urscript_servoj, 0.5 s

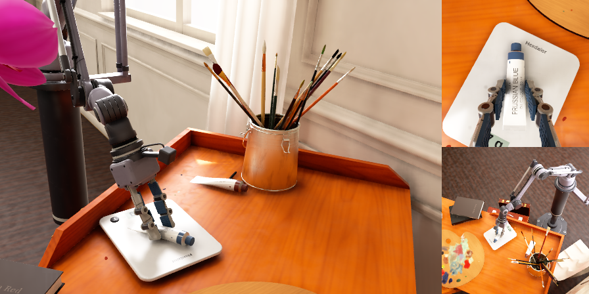R joints 5 59 143 14 66 -33, 636 0 40, 42 19 -89, 43 -90 0, 32. Camera 1253 -318 516, -74 54 -41, 57 82 5
servoj([0.0851, 1.0260, 2.5005, 0.2520, 1.1604, -0.5812])
rq_move(179)

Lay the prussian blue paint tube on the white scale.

rq_move(103)
